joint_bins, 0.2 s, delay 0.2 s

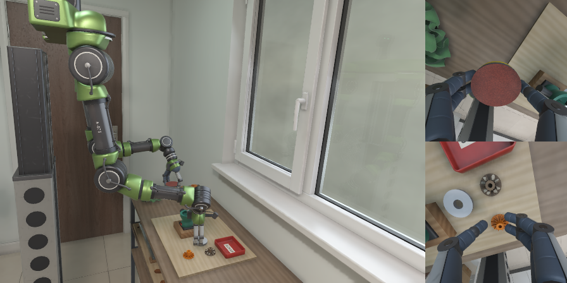R joints 16 2 78 40 -82 84, 471 -258 856, 1 0 -100, -29 -96 0, 28, tips 0 -23 146, 12 22 147, -12 22 146. L joints 0 1 94 37 -79 111, 498 158 942, 0 0 -100, 40 -92 0, 67, tips 0 43 145, 12 -41 147, -12 -41 146. Torso joints 806. Base. Camera 19 -1214 1526, 45 87 -22, 89 -45 6

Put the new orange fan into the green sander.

128 127 129 128 128 128 57 128 128 128 128 128 128 128 128 128 128 128 128 128 128 128 105 128 128 128 128 128 128 128 128 128 128 128 128 128
